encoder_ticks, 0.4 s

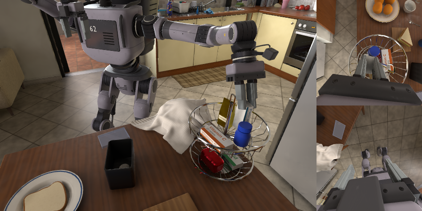R joints 124 1 -86 82 -56 98 -95, 338 46 377, 0 0 -100, 0 -100 0, 94. L joints 68 82 -47 59 -107 78 8, 428 742 250, 40 26 -88, 56 -83 1, 21. Torso joints 336. Camera 967 703 568, -76 -35 -55, -41 91 -2
3462,2058,1065,2981,1407,3163,964,94,2822,2984,1510,2716,828,2934,2134,21,336

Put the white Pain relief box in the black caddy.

3462,2059,1066,2983,1407,3162,964,94,3036,2897,1558,2624,678,3125,2016,17,336
